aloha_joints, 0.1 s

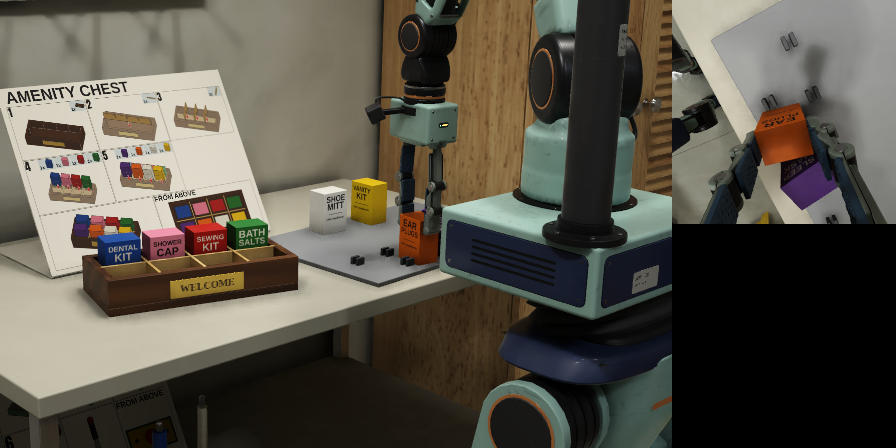R joints 32 29 14 123 -14 29 -89, 408 -132 941, 1 0 -100, 99 -13 1, 50. Torso joints 436. Base. Camera -745 1118 1389, 71 -66 -26, -68 -74 2
[0.550, 0.505, 0.246, 2.148, -0.244, 0.507, -1.557, 0.36, 0.436, 0.000, 0.000, 0.000]

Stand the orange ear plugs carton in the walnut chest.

[0.565, 0.458, 0.266, 2.150, -0.223, 0.551, -1.568, 0.33, 0.436, 0.000, 0.000, 0.000]
